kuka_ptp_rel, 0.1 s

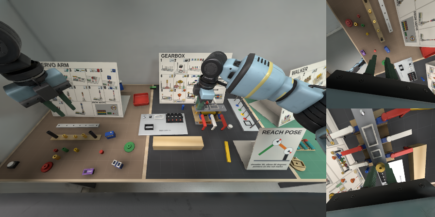R joints 109 34 -80 90 82 -94 -32, 556 -175 913, 2 0 -100, -100 5 -2, 25. L joints 118 66 -73 117 99 -105 -75, 431 328 1025, 0 -1 -100, 80 -60 1, 24. Torso joints 403. Base. Head 0 49. Camera 193 0 1305, 66 0 -76, 0 -100 0

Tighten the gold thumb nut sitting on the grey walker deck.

R: PTP_REL {A1 0.11, A2 -0.06, A3 -0.17, A4 -0.14, A5 0.11, A6 0.04, A7 10.67}
R: GRIP(12.7)
